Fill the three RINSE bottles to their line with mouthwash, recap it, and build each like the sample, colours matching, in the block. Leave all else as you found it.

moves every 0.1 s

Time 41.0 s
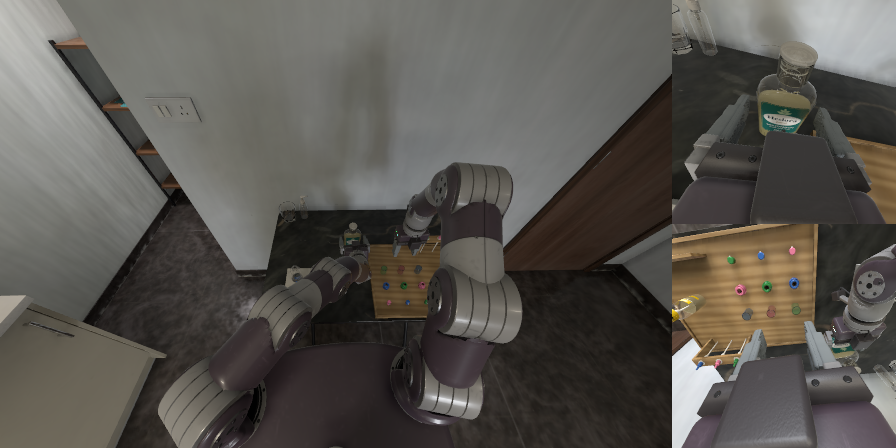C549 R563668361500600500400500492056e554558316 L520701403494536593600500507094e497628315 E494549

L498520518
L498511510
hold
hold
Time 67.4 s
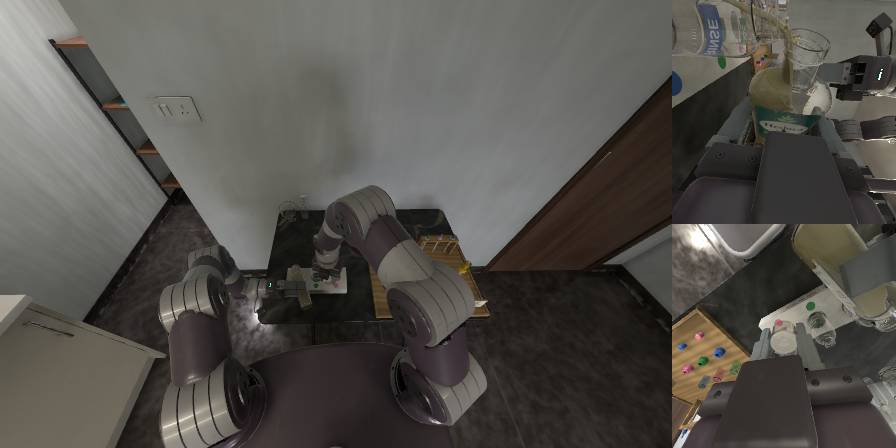C549 R496687346500600500405500531034e514570315 L476691338600504499503401485079e424622323 E494549

hold
L501499499498500499500
hold
hold
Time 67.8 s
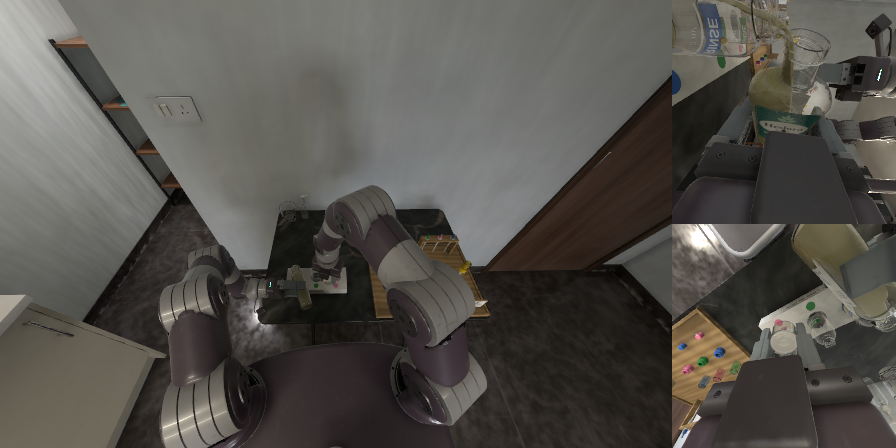C549 R496687346500600500405500531034e514570315 L476690338600503500503401486079e424622322 E494549

hold
hold
L501499499497500499500
hold
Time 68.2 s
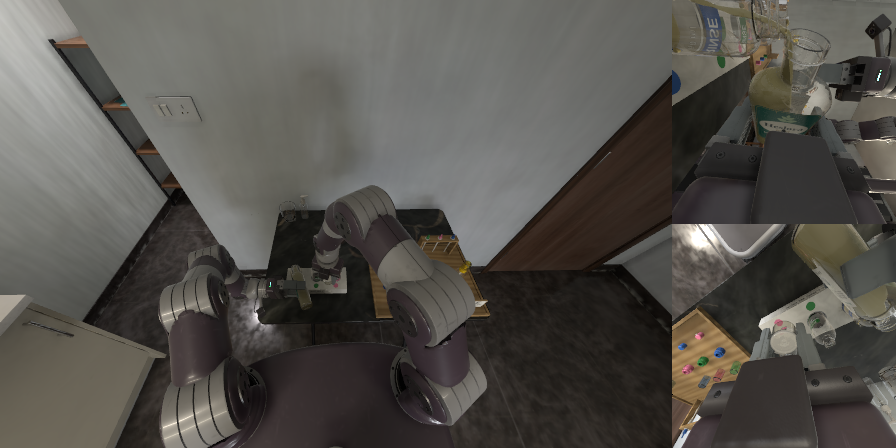C549 R496687346500600500405500531034e514570315 L476690338600503500503401486079e424622323 E494549

hold
hold
L501499499
hold
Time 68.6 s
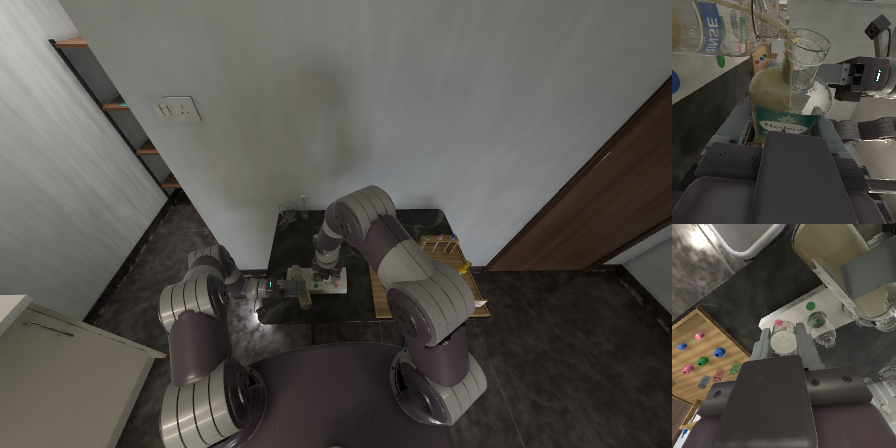C549 R496687346500600500405500531034e514570315 L476690338600503500503401487079e424622323 E494549

hold
hold
hold
L501499499497500499500
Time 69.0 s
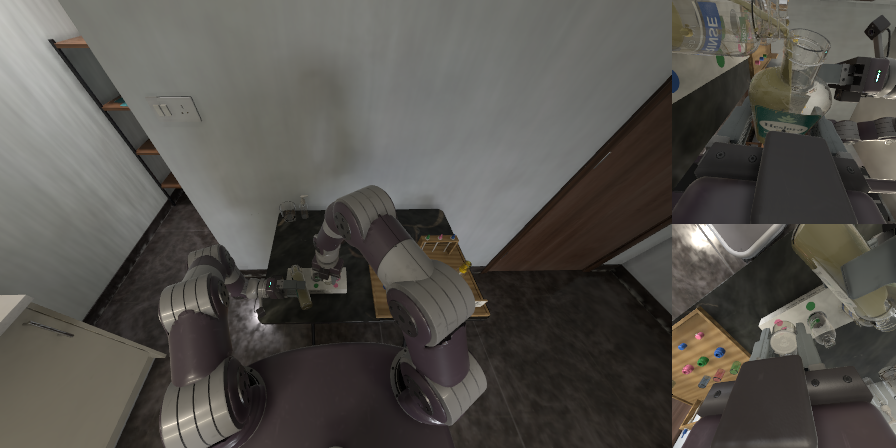C549 R496687346500600500405500531034e514570315 L476690338600503500503401487079e424622323 E494549

hold
hold
hold
hold
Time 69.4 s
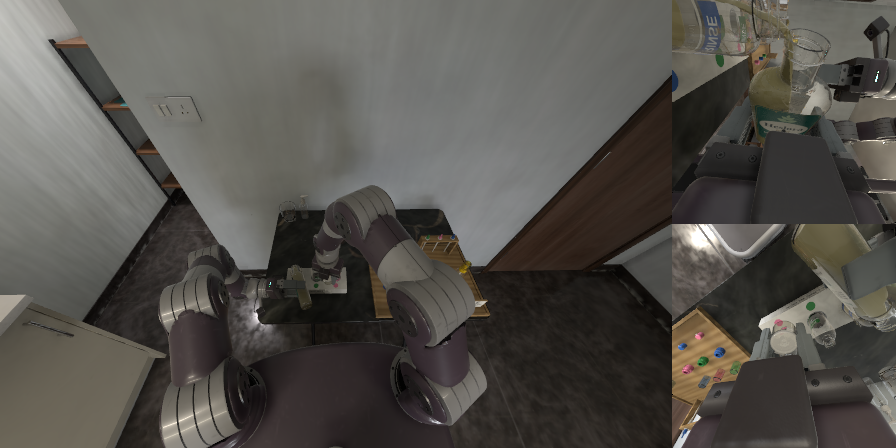C549 R496687346500600500405500531034e514570315 L476690338600503500502401488079e424622323 E494549

hold
hold
hold
L500499500
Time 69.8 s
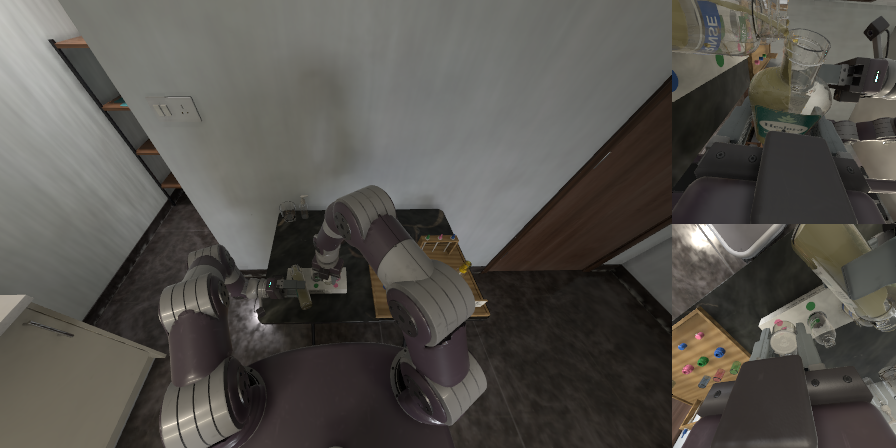C549 R496687346500600500405500531034e514570315 L476690338600503500502401488079e424622323 E494549

hold
hold
hold
L501499499497500499500
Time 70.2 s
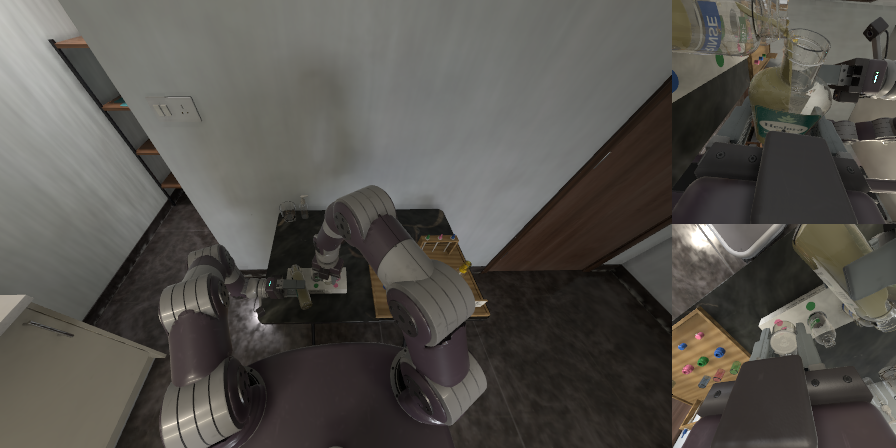C549 R496687346500600500405500531034e514570315 L475690338600502499502401488079e424622323 E494549

hold
hold
hold
hold
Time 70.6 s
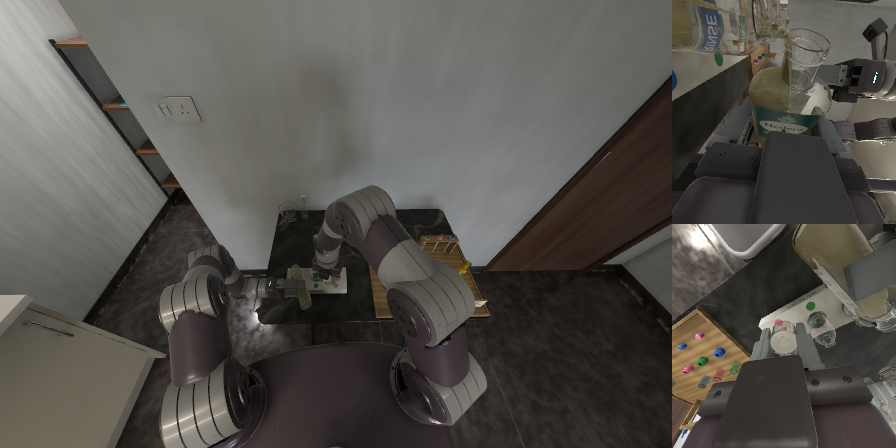C549 R496687346500600500405500531034e514570315 L476690338600502499502401489079e424622323 E494549

hold
hold
hold
hold
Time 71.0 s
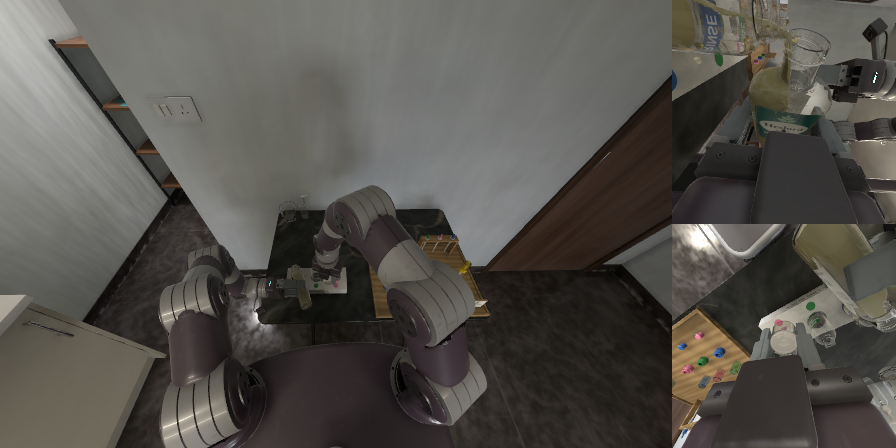C549 R496687346500600500405500531034e514570315 L476690338600502499502401489079e424622323 E494549

L501499499497500499500
hold
hold
L501501500499500500500
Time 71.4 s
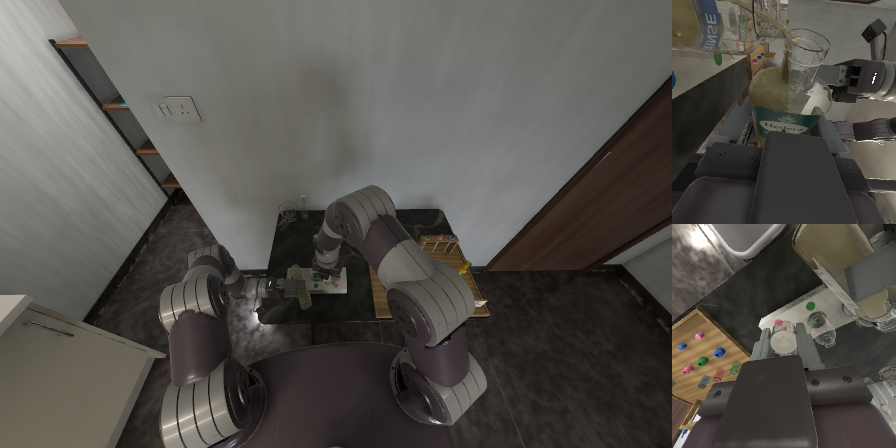C549 R496687346500600500405500531034e514570315 L476689338600501499501401490079e424622323 E494549

L501503500501500501500
L500505500504500502500
L500506500505500503500
L501506500505500503500
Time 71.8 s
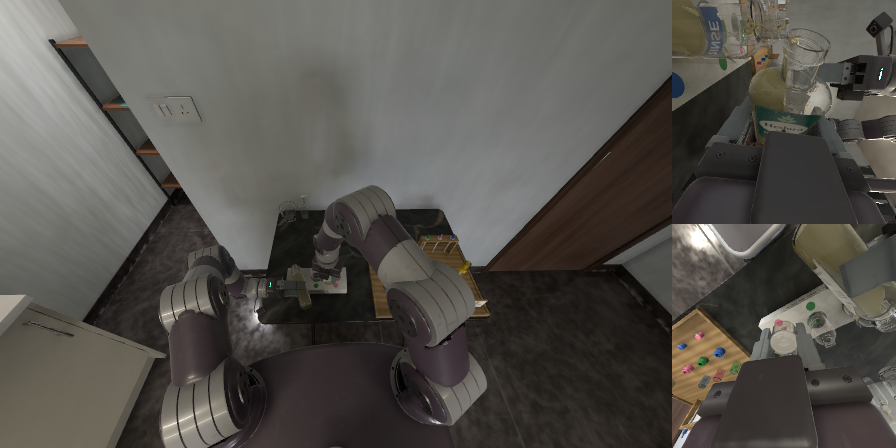C549 R496687346500600500405500531034e514570315 L475691338600505499505402483079e424622323 E494549

L501504499503500501500
L501501499500500500500
hold
hold
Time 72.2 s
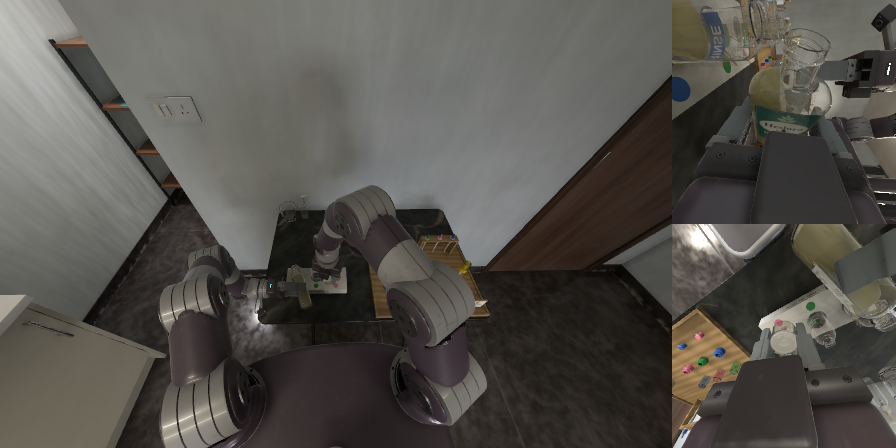C549 R496687346500600500405500531034e514570315 L476692338600506500506403479079e424622322 E494549

hold
hold
hold
hold
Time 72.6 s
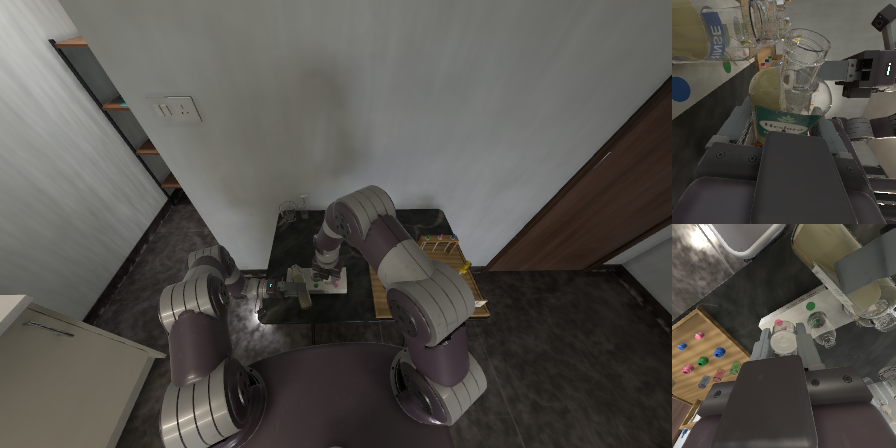C549 R496687346500600500405500531034e514570315 L476692338600506500506403479079e424622322 E494549

hold
hold
R501486501
R500472502 L502499500
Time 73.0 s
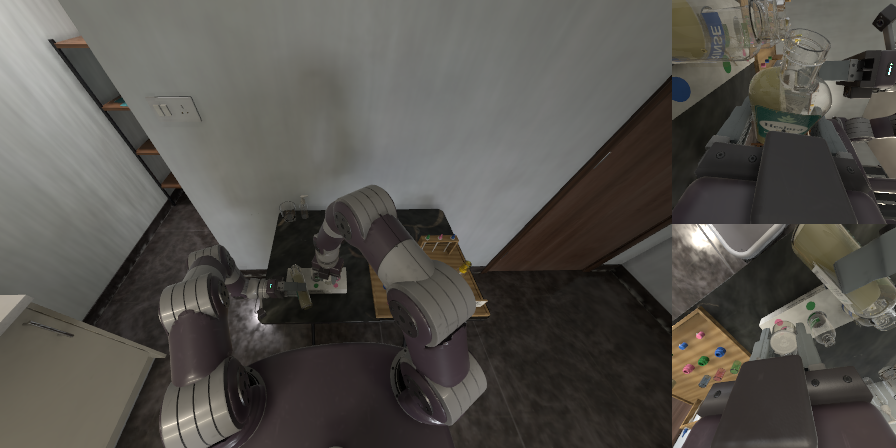C549 R496685346500600500405500531034e515568315 L476692338600506500506403478079e424622322 E494549

R500460503 L512497499
R501455503 L524495499499500500500
R502459502 L532496499501500500500
R502469501499501499500 L536499499502500501500
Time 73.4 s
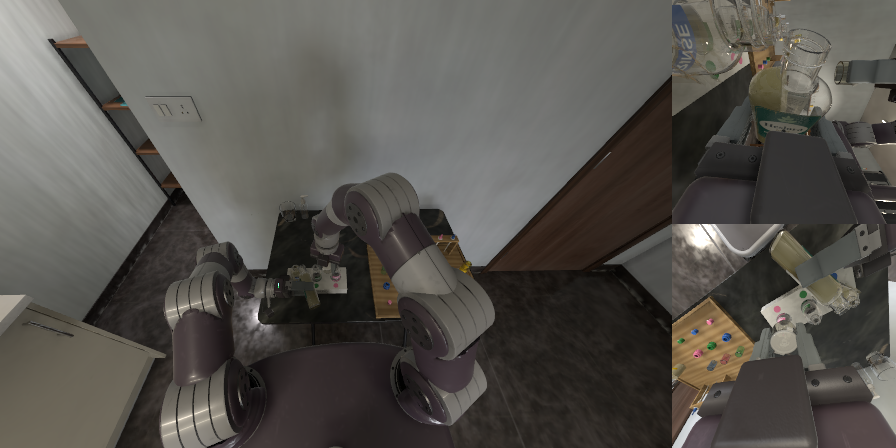C549 R496668347500600501405499531034e520557308 L484691338600506500506402479079e430621324 E494549

R501483501 L534500499502500501500
R500494500500500500500 L528500500
L516500499
hold
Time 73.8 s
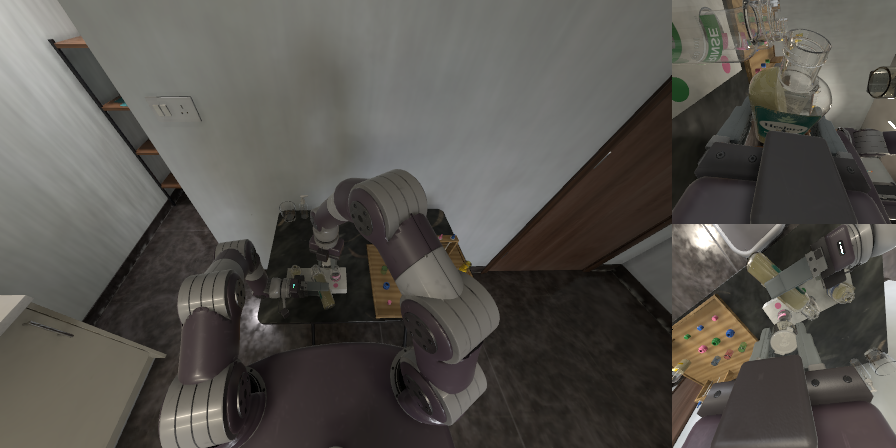C549 R496664348500600500405500532034e520556306 L495692338600507500507403478079e439620326 E494549

hold
R500499499
hold
hold
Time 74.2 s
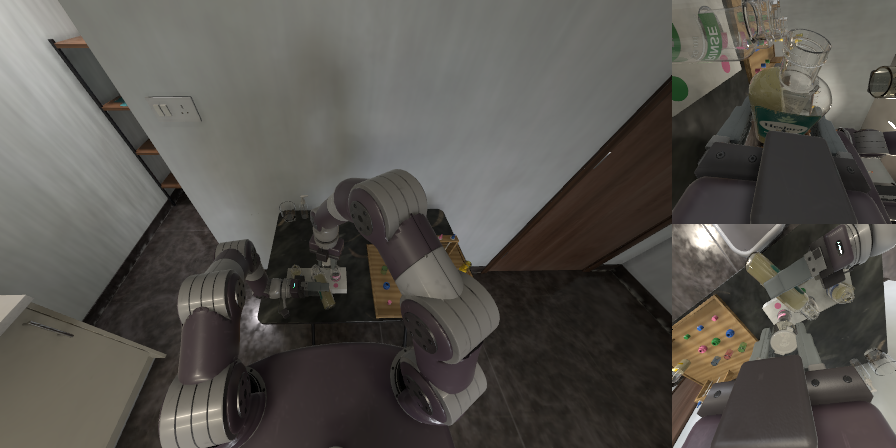C549 R496664348500600500405500532034e520556306 L495692338600507500507403478079e439620326 E494549

hold
hold
hold
hold
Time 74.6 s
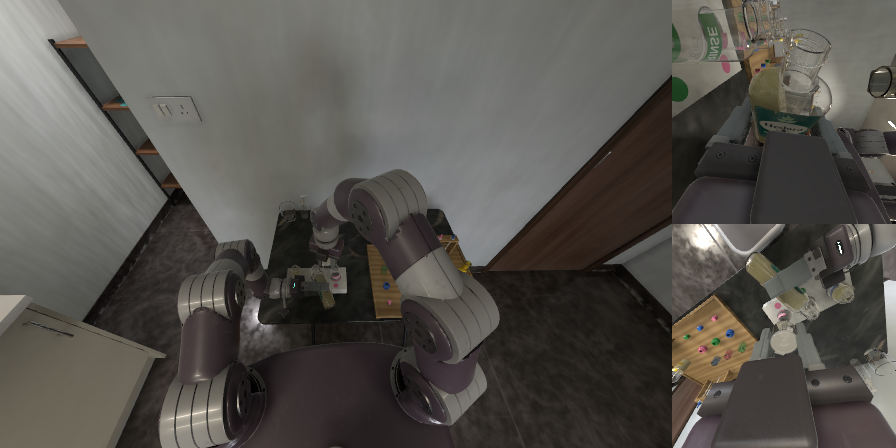C549 R496664348500600500405500532034e520556306 L495692338600507500507403477079e439620326 E494549

hold
hold
hold
hold
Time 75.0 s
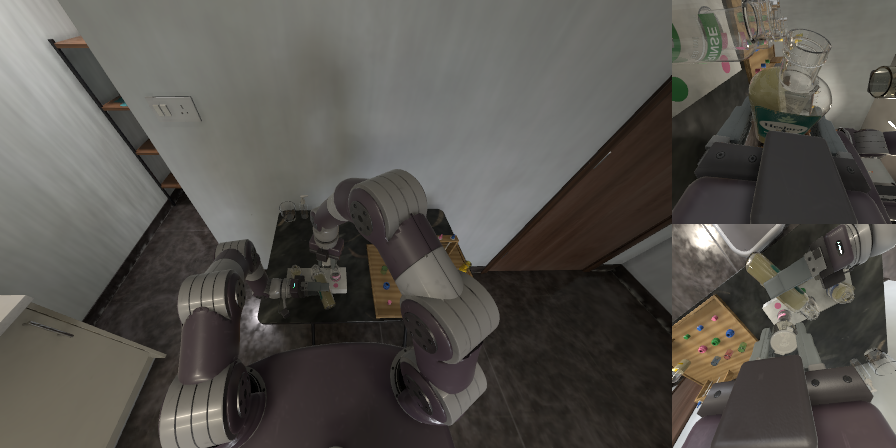C549 R496664348500600500405500532034e520556306 L495692338600507500507403477079e439620326 E494549

R511506498 L501499500
R522514498 L501499501499501500500
R529522497
R532528496 L501499500
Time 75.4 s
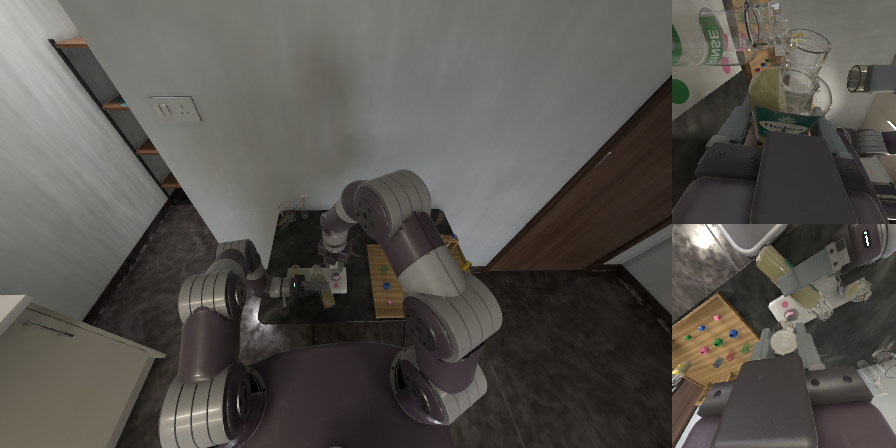C549 R504669347500600500405500532034e523557309 L496692338600507499507403478079e439621326 E494549

R530533496
R525535496
R519531497
R513523497
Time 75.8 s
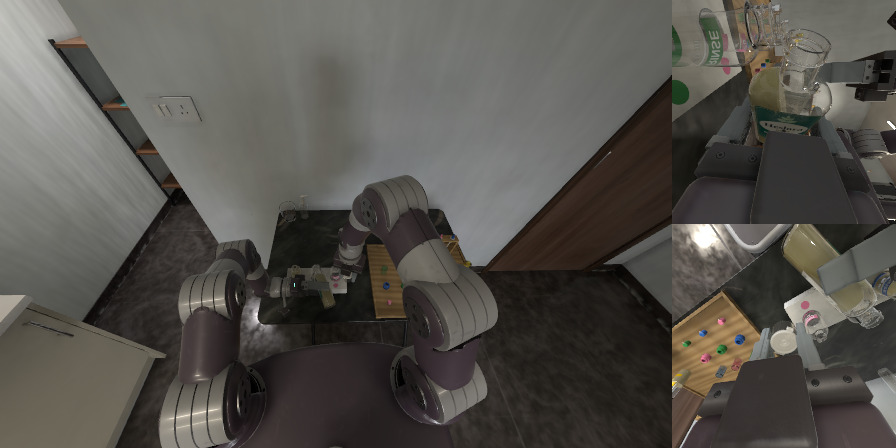C549 R514684346500600500405500532034e526565316 L496692338600507499507403478079e439621326 E494549

R507512497
R503503498
hold
hold
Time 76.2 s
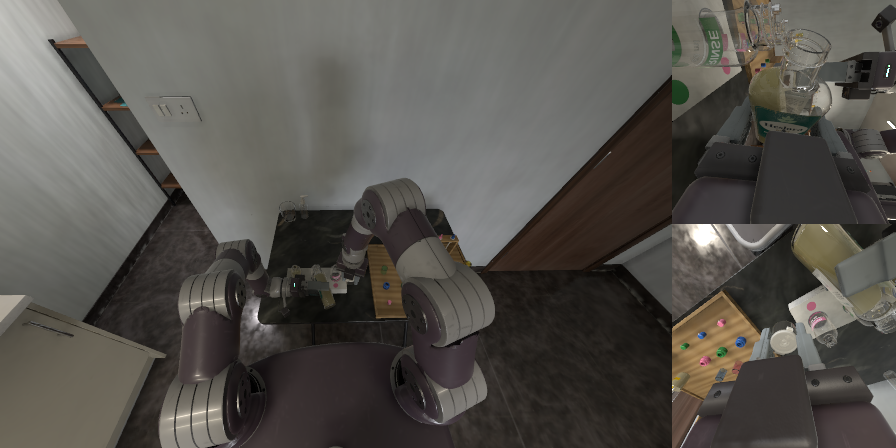C549 R516687345500600500405500532034e526567317 L496692338600507499507403478079e439621326 E494549

hold
hold
hold
hold
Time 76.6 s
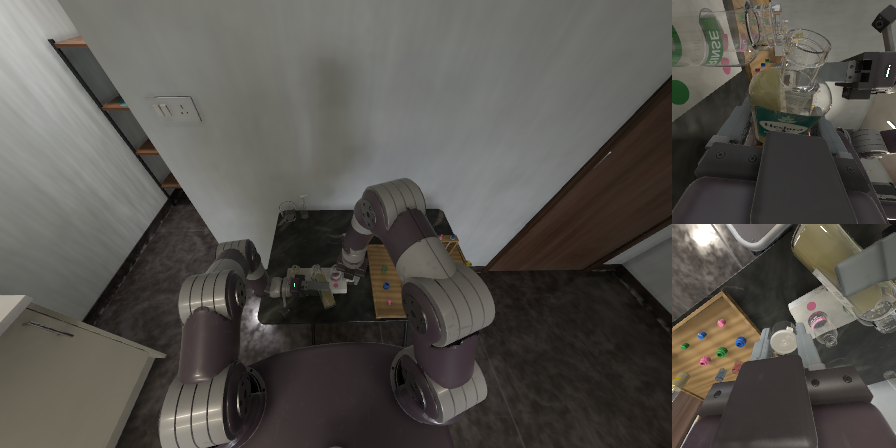C549 R516687345500600500405500532034e526567317 L496692338600507499507403478079e439621326 E494549

L500499499
hold
hold
hold
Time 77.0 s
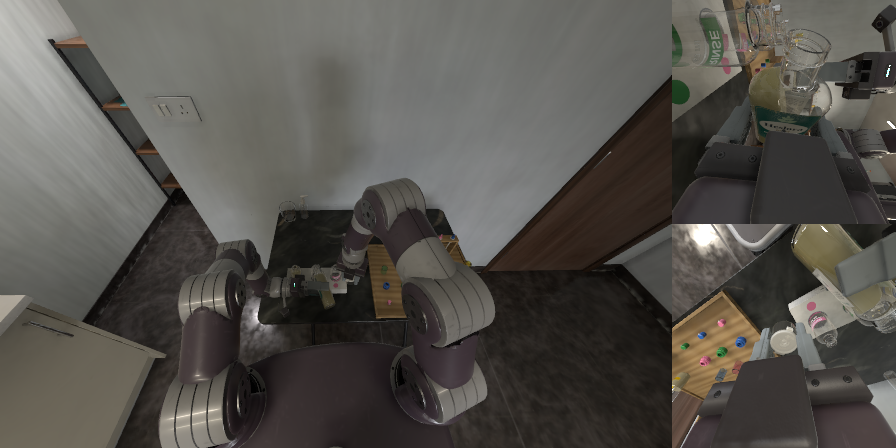C549 R516687345500600500405500532034e526567317 L495692338600507499507403478079e439621326 E494549

hold
hold
hold
hold
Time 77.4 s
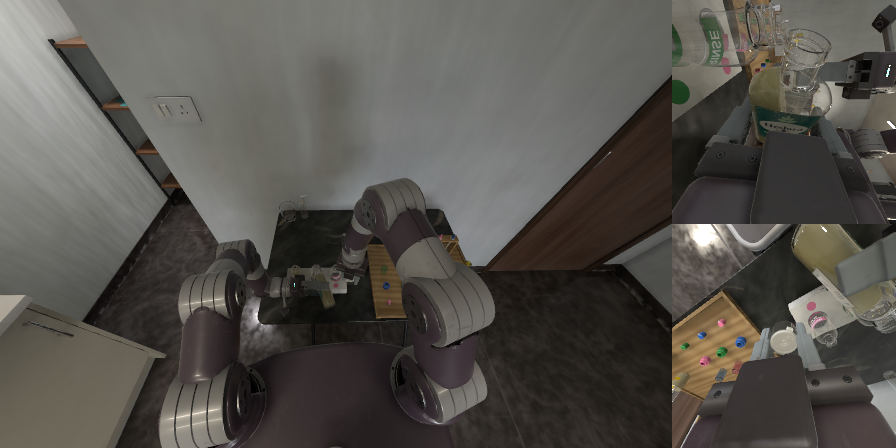C549 R516687345500600500405500532034e526567317 L495692338600507499507403478079e439621326 E494549

hold
L500498499499501500500
L500497499497501499500
L500496499496500498500
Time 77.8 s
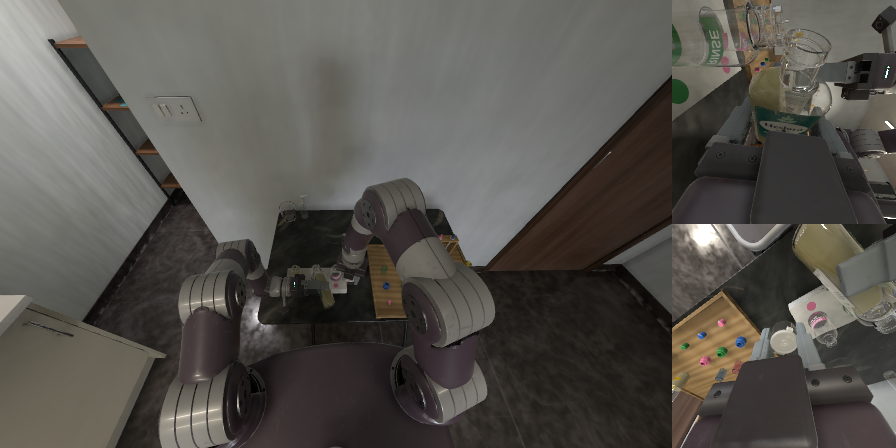C549 R516687345500600500405500532034e526567317 L495692338600507498506402480079e439621326 E494549

L501496499496500498500
L501496499497500499500
L500496499497500499500
L500496499497500499500
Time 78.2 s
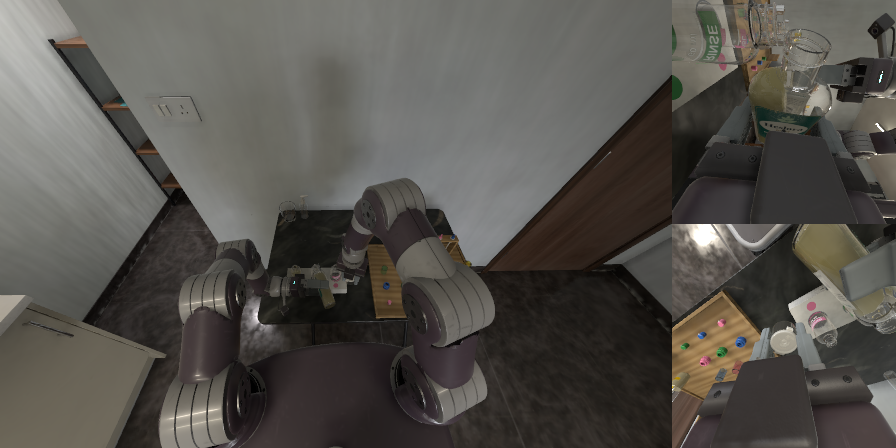C549 R516687345500600500405500532034e526567317 L495690338600505498504401486079e439621327 E494549

L500496499497500499500
L501496499497500499500
L501497499498500498500
L500497499498500498500
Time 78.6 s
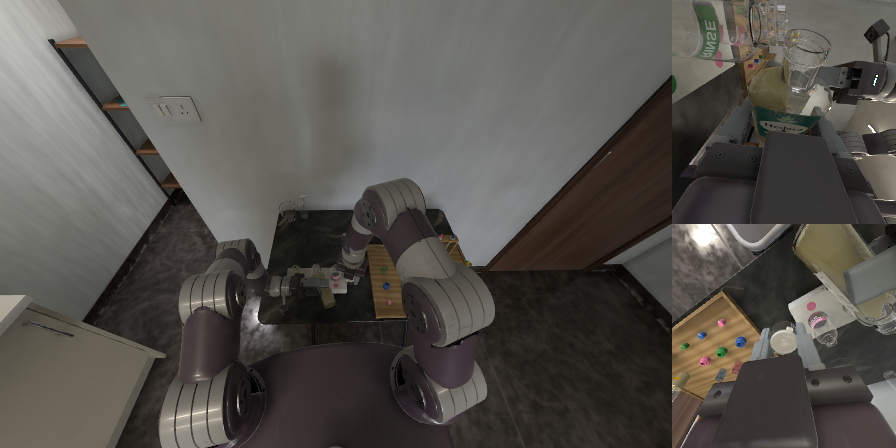C549 R516687345500600500405500532034e526567317 L496689338600503498503401490079e439621327 E494549

L500497499498500499500
hold
hold
hold
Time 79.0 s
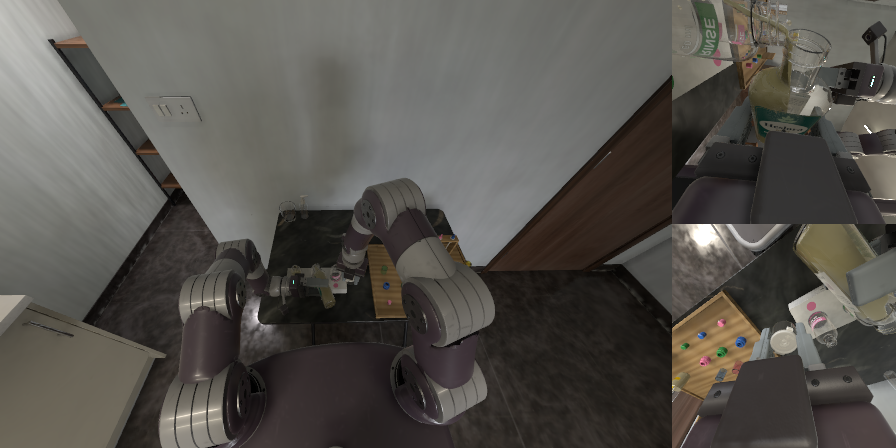C549 R516687345500600500405500532034e526567317 L496689338600502497502400491079e439621327 E494549

L500499498
L501498497499500500500
L501498498
L500498499499500499500
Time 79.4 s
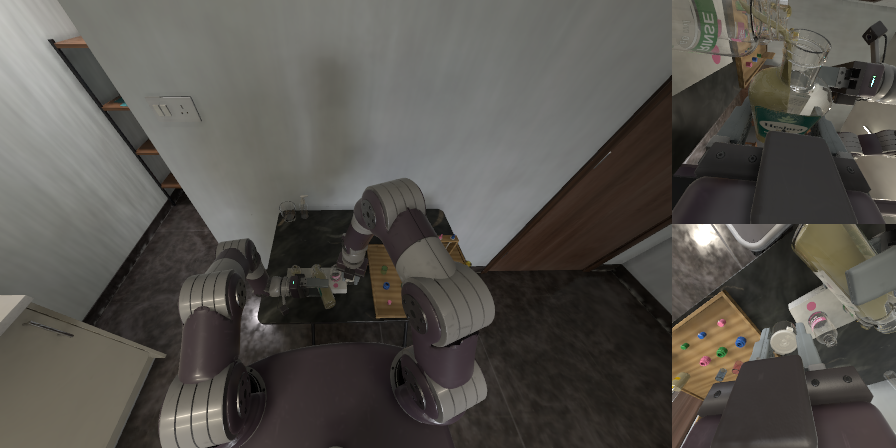C549 R516687345500600500405500532034e526567317 L496689338600502498502400492079e439620327 E494549

hold
hold
hold
hold
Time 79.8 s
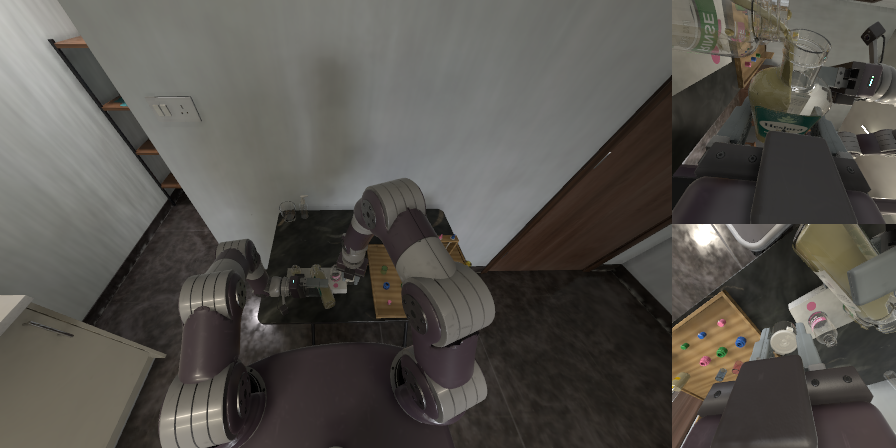C549 R516687345500600500405500532034e526567317 L496689338600501498501400493079e439621327 E494549

L501498499499500500500
hold
hold
hold
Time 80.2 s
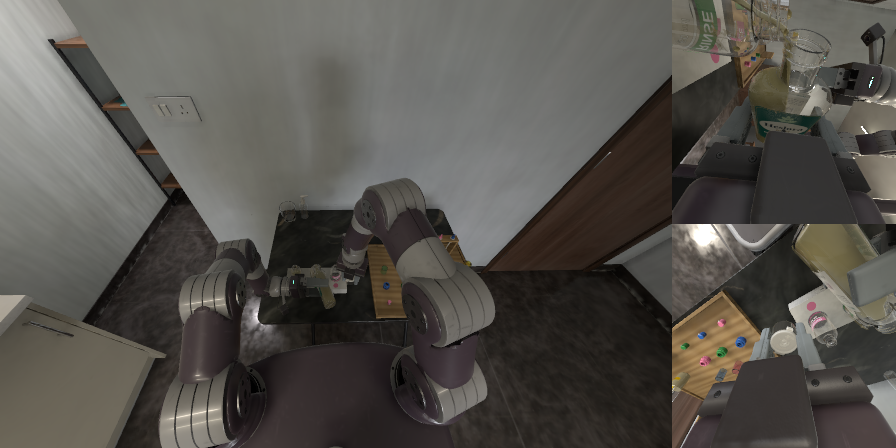C549 R516687345500600500405500532034e526567317 L496688338600501498501400494079e439620327 E494549

hold
hold
hold
hold
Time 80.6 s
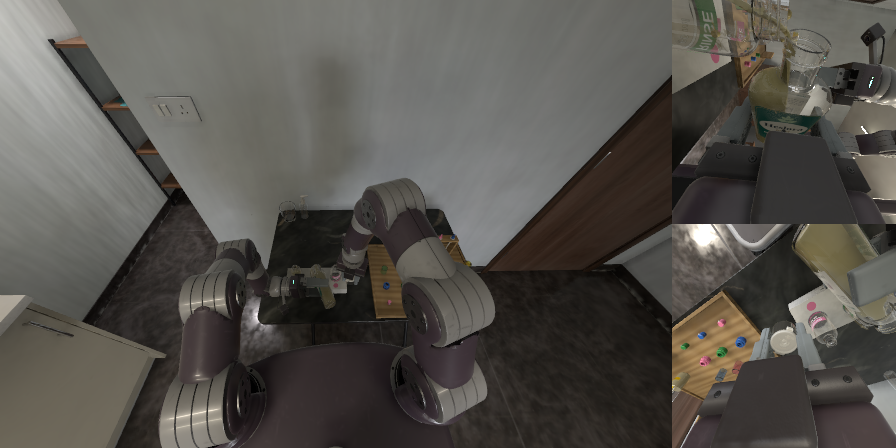C549 R516687345500600500405500532034e526567317 L496688338600501498501400494079e439621327 E494549

L500498499499500500500
hold
hold
hold
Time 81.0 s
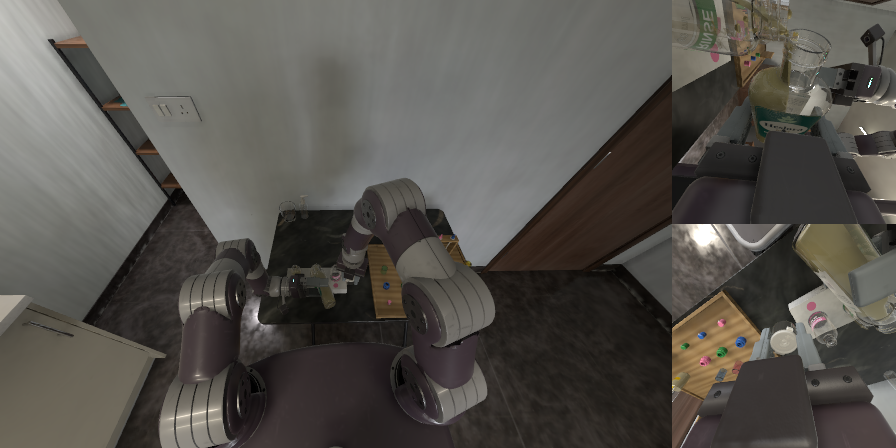C549 R516687345500600500405500532034e526567317 L496688338600501498501400495079e439620327 E494549

hold
L501499499500500499500
hold
L500498499499500500500
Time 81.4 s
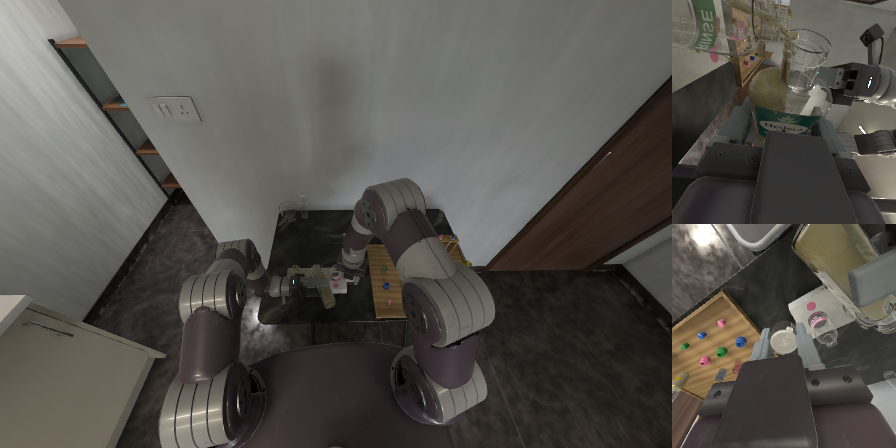C549 R516687345500600500405500532034e526567317 L496688338600501498500400495079e439621327 E494549

hold
hold
hold
hold
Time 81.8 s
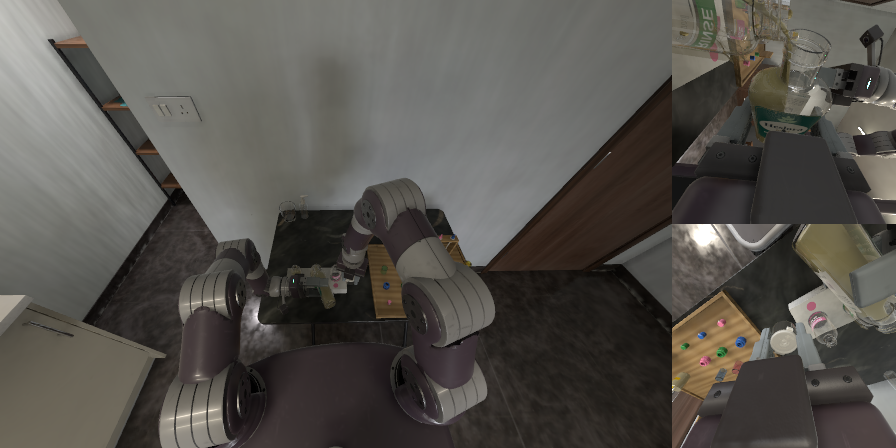C549 R516687345500600500405500532034e526567317 L496688338600501497501400496079e439620327 E494549

hold
hold
L501498499499500499500
hold
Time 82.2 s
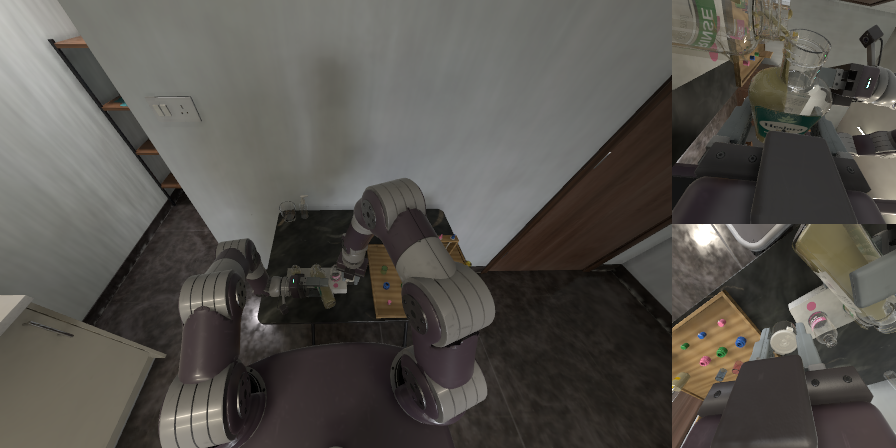C549 R516687345500600500405500532034e526567317 L496688338600500497500400496079e439621327 E494549

hold
hold
hold
hold
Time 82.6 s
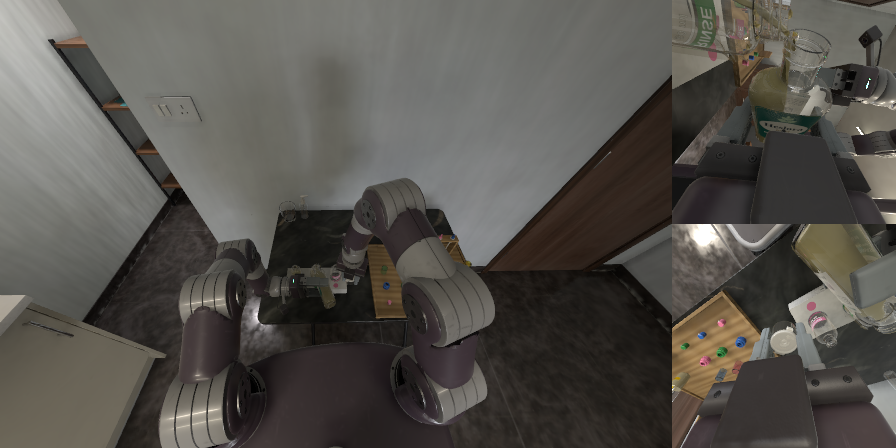C549 R516687345500600500405500532034e526567317 L496688338600500498500400496079e439621327 E494549

L500499499499500500500
hold
hold
hold
